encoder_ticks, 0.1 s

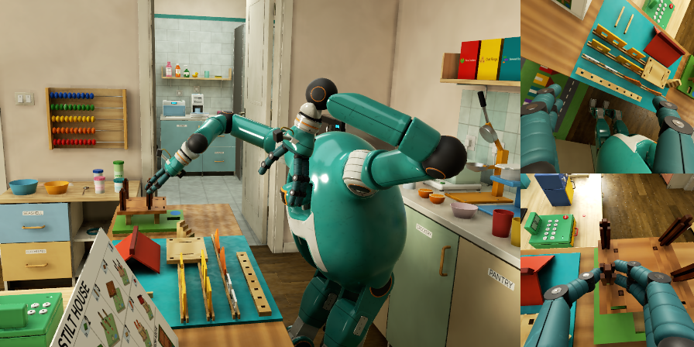R joints 100 89 -81 124 -127 70 -9, 560 -323 159, 68 -18 -71, -22 -97 3, 14, tips 0 -15 145, 12 16 146, -12 16 146. L joints 131 113 -77 122 -58 89 -35, 366 318 316, 30 -23 -92, 16 -94 29, 126, tips 0 75 145, 12 -73 147, -12 -73 147. Torso joints 444. Base. Camera 841 1304 578, -39 -90 -21, -92 39 3
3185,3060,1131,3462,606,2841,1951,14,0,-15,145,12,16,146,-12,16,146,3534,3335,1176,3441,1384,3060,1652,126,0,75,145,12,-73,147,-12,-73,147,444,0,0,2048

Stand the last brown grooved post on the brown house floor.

3180,3053,1129,3458,603,2846,1955,0,0,7,134,12,-2,139,-12,-2,139,3534,3335,1176,3441,1384,3060,1652,126,0,75,145,12,-74,147,-12,-74,147,444,0,0,2048
